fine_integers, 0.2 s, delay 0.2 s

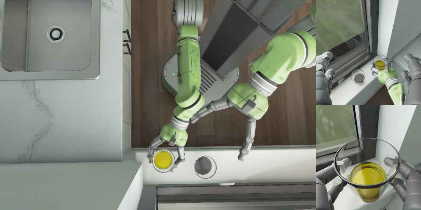R 578 159 95, 84 33 -42, 36 -93 0, 61, tips 19 -40 146, 18 37 146, -18 39 146, -18 -42 146. L 414 193 371, 84 13 -52, 9 -99 -10, 126, tips 18 74 147, 18 -74 147, -18 -74 147, -18 74 147. Camera 527 82 1016, -9 -8 -99, -70 72 1
57752,15911,9515,-24540,-4598,-15622,6120,1862,-3988,14598,1842,3731,14638,-1842,3949,14636,-1842,-4190,14616,41402,19322,37050,-26306,-398,-14615,12610,1842,7401,14657,1842,-7408,14653,-1842,-7408,14653,-1842,7409,14653

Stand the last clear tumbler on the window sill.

59548,18275,7028,-24333,-4869,-15616,4675,1857,-2360,14366,1842,1213,14076,-1842,1253,14071,-1842,-1655,14154,41440,19390,37025,-26309,-385,-14621,12610,1842,7401,14657,1842,-7409,14653,-1842,-7409,14653,-1842,7409,14653
